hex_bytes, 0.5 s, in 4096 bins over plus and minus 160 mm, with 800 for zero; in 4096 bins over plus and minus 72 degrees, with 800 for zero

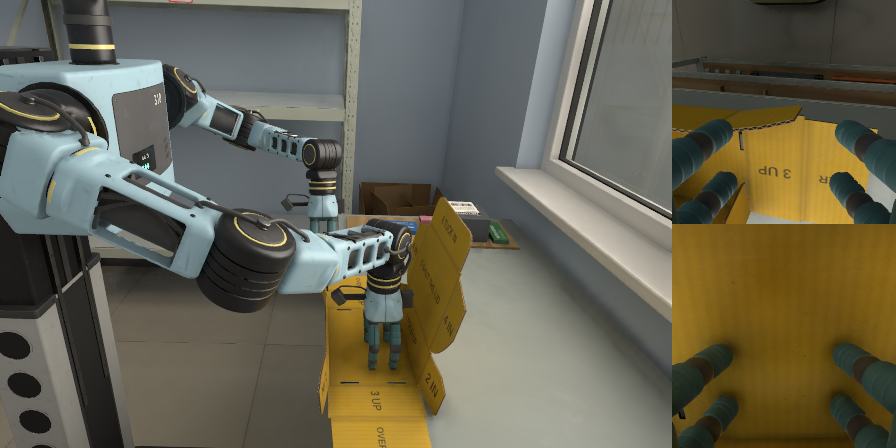R 100 533 685, 2 100 0, -3 0 100, 59, tips 19 -38 131, 19 37 131, -19 38 131, -19 -38 131. L -13 451 910, 5 97 -24, -1 24 97, 60, tips 19 38 131, 19 -38 131, -19 -38 131, -19 38 131. Base. Camera 1331, 1 38 92, 100 -3 0

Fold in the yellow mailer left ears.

8047FF7FD8008008008098008008008008177FB800800800800800800936920AAF80A8137FF75F800800800800800800800800800800800800800800800
